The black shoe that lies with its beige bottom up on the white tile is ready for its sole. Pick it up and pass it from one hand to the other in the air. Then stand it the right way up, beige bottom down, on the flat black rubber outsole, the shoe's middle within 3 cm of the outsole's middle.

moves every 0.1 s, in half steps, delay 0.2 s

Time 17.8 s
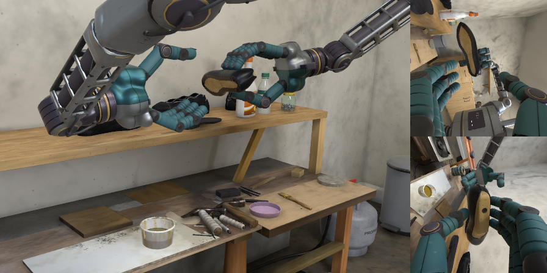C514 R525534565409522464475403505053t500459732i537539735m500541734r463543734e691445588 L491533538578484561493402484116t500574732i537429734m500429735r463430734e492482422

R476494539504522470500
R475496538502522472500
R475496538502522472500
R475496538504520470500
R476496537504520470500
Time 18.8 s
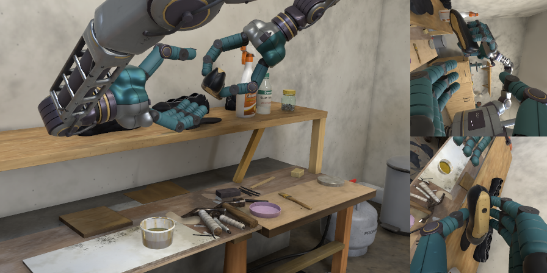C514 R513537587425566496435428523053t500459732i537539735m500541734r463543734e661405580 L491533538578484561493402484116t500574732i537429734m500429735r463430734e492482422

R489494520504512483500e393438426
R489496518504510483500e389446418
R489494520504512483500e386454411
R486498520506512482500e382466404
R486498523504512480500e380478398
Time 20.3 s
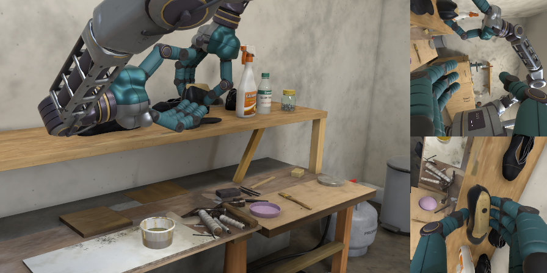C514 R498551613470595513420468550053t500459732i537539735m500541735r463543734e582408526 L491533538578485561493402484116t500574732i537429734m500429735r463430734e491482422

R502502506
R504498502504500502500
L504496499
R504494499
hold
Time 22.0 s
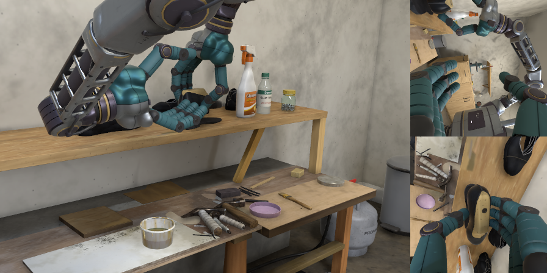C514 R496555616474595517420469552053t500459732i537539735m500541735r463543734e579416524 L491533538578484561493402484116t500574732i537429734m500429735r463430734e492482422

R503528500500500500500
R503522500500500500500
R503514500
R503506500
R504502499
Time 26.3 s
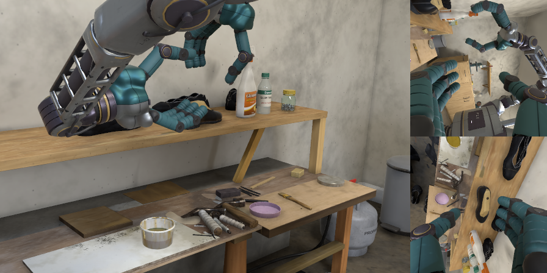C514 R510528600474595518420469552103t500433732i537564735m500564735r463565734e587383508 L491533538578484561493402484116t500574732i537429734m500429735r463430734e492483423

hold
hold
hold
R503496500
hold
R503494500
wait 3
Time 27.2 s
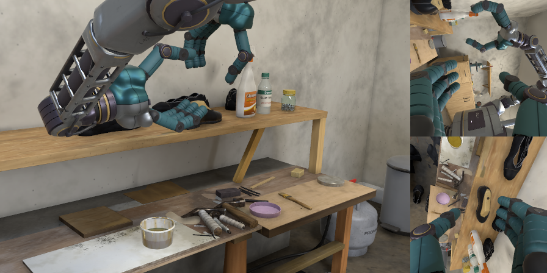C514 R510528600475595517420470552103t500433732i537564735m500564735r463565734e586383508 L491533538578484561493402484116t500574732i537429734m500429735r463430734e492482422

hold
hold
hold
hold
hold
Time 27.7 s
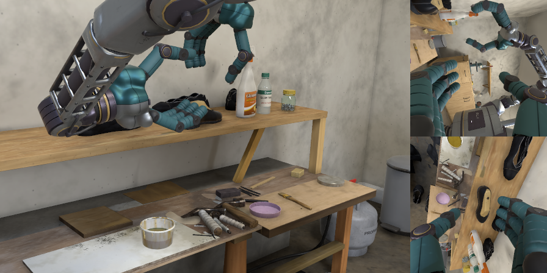C514 R509528600475595517420470552103t500433732i537564735m500564735r463565734e586383508 L491533538578484561493402484116t500574732i537429734m500429735r463430734e492482422

hold
hold
hold
hold
hold
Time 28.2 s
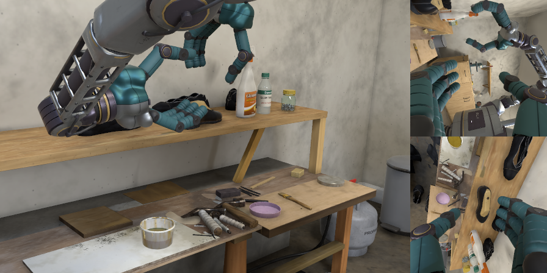C514 R509528600475595517420470552103t500433732i537564735m500564735r463565734e586383508 L491533538578484561493402484116t500574732i537429734m500429735r463430734e492482422

done
